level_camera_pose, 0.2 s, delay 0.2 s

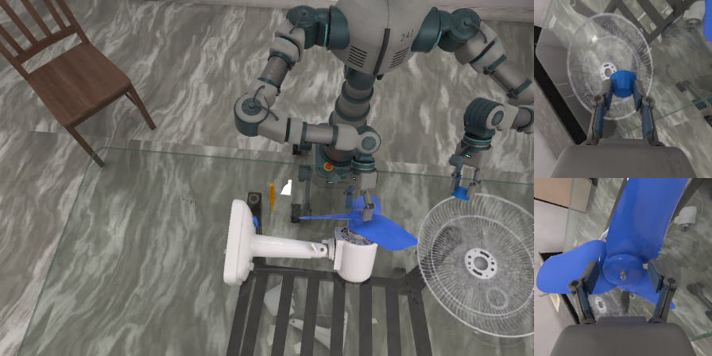R 240 1007 380, -4 74 -67, -42 60 68, 78. L 521 930 417, 2 84 -54, -59 45 67, 33. Base. Camera 1204, -2 90 44, 100 2 0
R560752345496574433458560568078 L630732354502584446441545567033 B500500500

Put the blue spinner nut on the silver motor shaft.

R554748354507570429450564558054 L605735358498588453411519541023
